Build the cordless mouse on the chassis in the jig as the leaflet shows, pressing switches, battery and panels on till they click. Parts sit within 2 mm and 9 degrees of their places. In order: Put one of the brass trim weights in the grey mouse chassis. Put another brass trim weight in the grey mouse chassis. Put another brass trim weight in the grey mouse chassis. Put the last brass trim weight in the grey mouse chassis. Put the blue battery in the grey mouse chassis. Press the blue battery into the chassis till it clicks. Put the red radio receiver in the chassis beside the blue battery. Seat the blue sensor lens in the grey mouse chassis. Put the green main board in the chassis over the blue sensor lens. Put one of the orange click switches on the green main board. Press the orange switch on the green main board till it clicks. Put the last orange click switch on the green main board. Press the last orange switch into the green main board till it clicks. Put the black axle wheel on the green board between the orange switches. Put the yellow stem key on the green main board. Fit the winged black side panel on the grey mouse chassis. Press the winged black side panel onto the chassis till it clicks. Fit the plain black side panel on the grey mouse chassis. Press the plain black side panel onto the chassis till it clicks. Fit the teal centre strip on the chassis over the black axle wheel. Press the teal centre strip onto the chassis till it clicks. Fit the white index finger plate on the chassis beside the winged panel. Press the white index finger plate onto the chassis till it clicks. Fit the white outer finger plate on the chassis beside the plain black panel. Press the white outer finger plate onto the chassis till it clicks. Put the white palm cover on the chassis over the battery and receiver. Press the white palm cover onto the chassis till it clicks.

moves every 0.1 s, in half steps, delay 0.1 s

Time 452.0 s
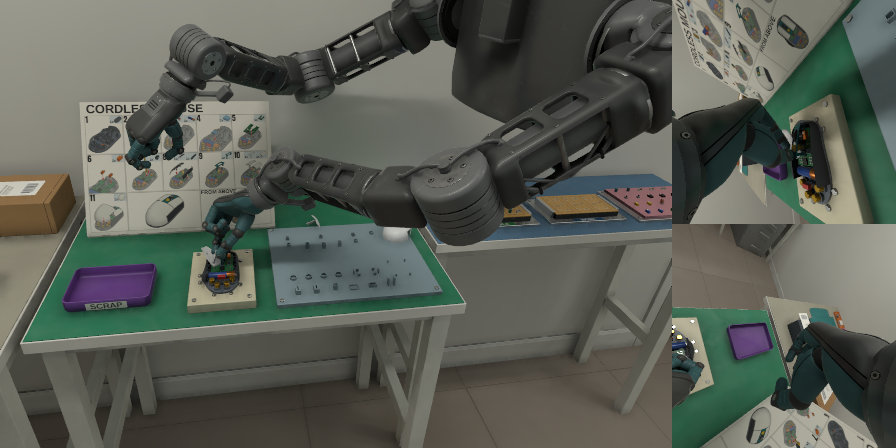C530 R421593465488594531430514430017t517525606i517570608m506543574r490541566e488567542 L448631452459579453569493428000t515462625i516445625m506456573r490460565e542567393

Lm500500498
hold
L498500499
L494498498
L489496498
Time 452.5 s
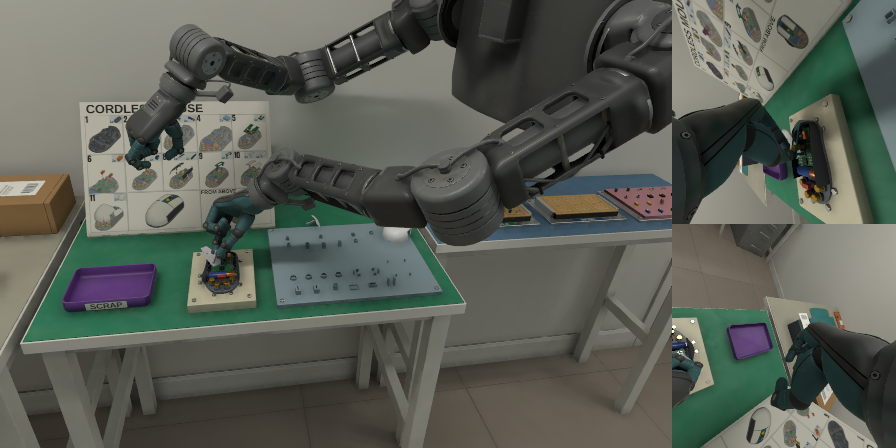C530 R421593465488594531430514430017t517525606i517570608m506543574r490541566e488567542 L448631452459579453569493428000t515462625i516446626m506456570r490460563e542567393

L488494500
L488494500
L488494500
L489494498
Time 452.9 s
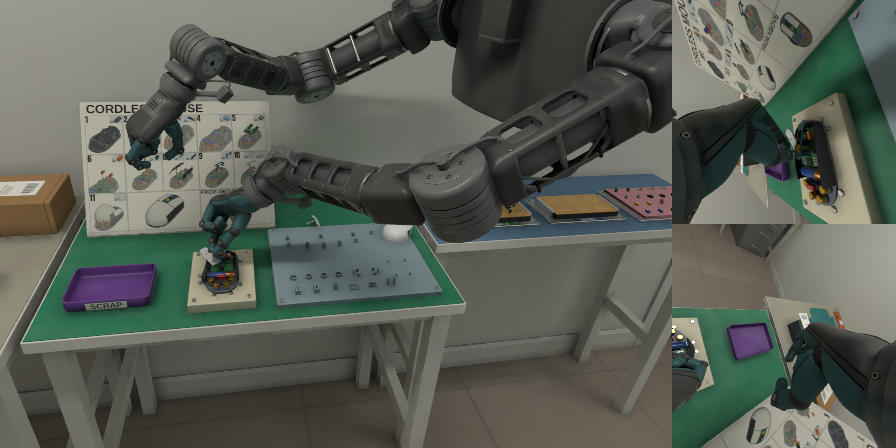C530 R421593465488594531430514430017t517525606i517570608m506543574r490541566e488567542 L446630452459579453569493428000t515462625i516446625m506456570r490460563e541566394

hold
hold
hold
hold
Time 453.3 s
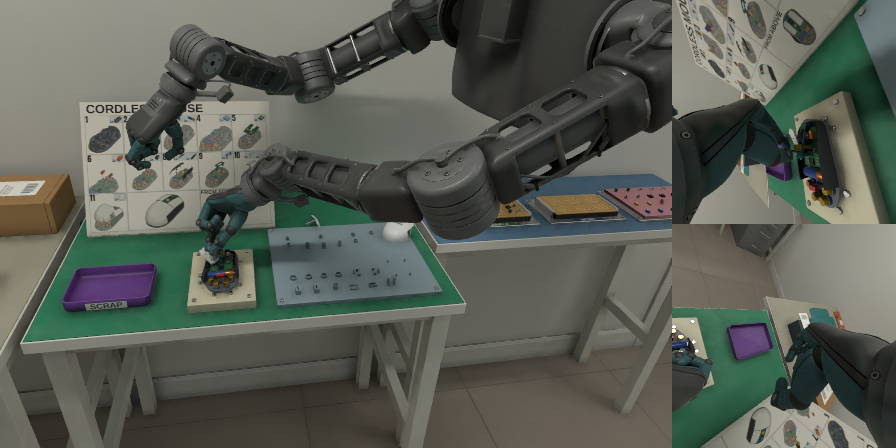C530 R421593465488594531430514430017t517525606i517570608m506543574r490541566e488567542 L444629452459579453569493428000t515462625i516446625m506456570r490460563e541565394

L499492502
L499484502
L498476499
L499472497
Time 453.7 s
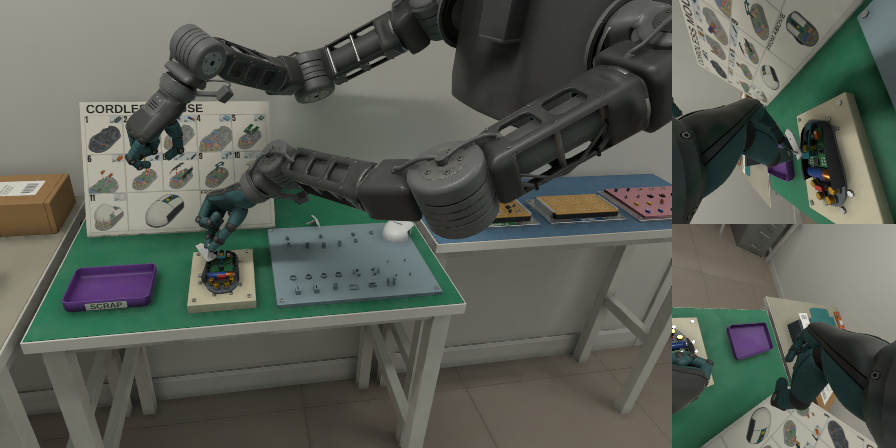C530 R421593465488594531430514430017t517525606i517570608m506543574r490541566e488567542 L444628452459579453569493428000t515461625i516446626m506456570r490460563e540565394

L500468500
L502468501
L500478500
hold
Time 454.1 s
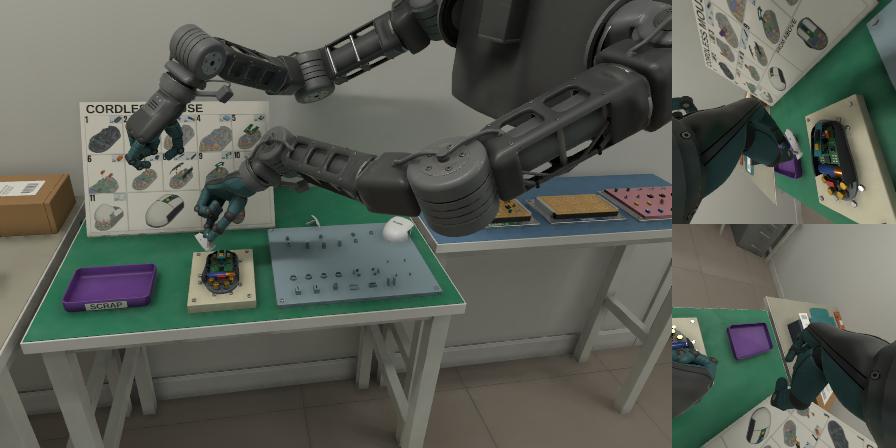C530 R421593465488594531430514430017t517525606i517570608m506543574r490541566e488567542 L444621452459579454569493428000t515461625i516446626m506456570r490460563e540563392

hold
hold
L532500506497504501500e505500482
L565500513494510501500e515504462
L599502520492518505500e525512450
